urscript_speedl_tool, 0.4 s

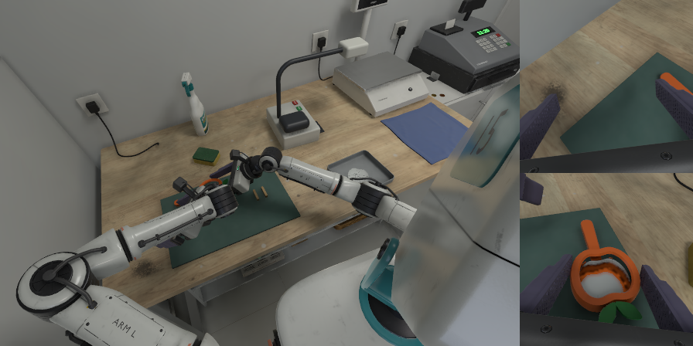R -223 686 519, -82 56 7, 8 0 100, 90. L -309 631 358, -73 66 19, 25 0 97, 128. Base. Camera 740, -6 77 64, 100 8 0

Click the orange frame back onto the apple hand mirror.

speedl(in_tool([-0.023, 0.001, 0.029, 0.01, -0.01, 0.00]), a=5) # right
rq_move(96) # right
speedl(in_tool([0.000, 0.000, 0.000, 0.00, 0.00, 0.00]), a=5) # left
rq_move(0) # left
set_base([0.000, 0.000, 0.000])
